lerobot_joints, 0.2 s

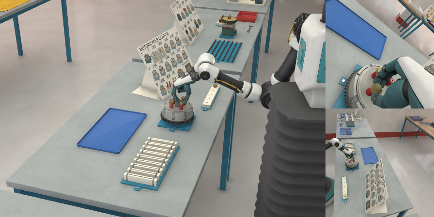R joints 13 6 102 -6 -80 18, 501 -292 127, 0 1 -100, 95 -32 0, 17, tips 14 29 124, 24 61 125, 7 61 125, -10 40 60, -21 40 54. Torso joints 449. Base. Camera 481 1543 1054, 5 -88 -47, -100 -6 1
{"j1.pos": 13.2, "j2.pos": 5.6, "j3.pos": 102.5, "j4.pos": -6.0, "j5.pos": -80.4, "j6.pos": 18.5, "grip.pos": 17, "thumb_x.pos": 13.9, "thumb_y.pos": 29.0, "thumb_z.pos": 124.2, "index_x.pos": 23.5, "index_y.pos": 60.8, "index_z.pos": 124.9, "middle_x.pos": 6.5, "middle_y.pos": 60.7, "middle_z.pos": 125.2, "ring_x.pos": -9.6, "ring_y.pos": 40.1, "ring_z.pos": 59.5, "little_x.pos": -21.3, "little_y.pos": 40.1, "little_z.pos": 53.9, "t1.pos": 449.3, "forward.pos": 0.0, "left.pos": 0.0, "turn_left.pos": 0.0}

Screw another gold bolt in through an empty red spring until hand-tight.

{"j1.pos": 17.8, "j2.pos": -2.7, "j3.pos": 93.3, "j4.pos": -29.9, "j5.pos": -85.4, "j6.pos": 44.5, "grip.pos": 2, "thumb_x.pos": 16.6, "thumb_y.pos": 50.3, "thumb_z.pos": 117.3, "index_x.pos": 21.9, "index_y.pos": 50.8, "index_z.pos": 121.1, "middle_x.pos": 5.9, "middle_y.pos": 49.4, "middle_z.pos": 120.3, "ring_x.pos": -9.6, "ring_y.pos": 41.1, "ring_z.pos": 57.4, "little_x.pos": -21.3, "little_y.pos": 41.1, "little_z.pos": 52.4, "t1.pos": 449.3, "forward.pos": -0.1, "left.pos": 0.0, "turn_left.pos": 0.0}
